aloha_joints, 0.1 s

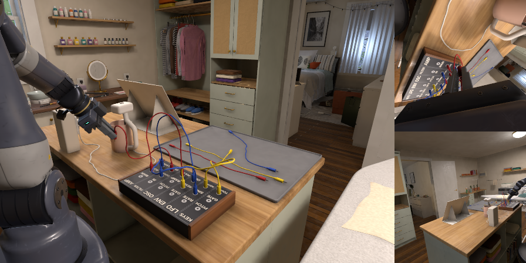R joints -52 -3 118 -41 51 112, 344 179 188, 60 -5 -80, 50 80 32, 11. Torso joints 459. Base. Camera -20 -544 470, 69 64 -34, 68 -74 -1
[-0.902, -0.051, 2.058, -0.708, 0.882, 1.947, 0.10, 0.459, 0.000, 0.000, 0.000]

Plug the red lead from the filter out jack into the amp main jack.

[-1.024, -0.031, 2.221, -0.868, 0.862, 1.985, 0.00, 0.459, 0.000, 0.000, 0.000]
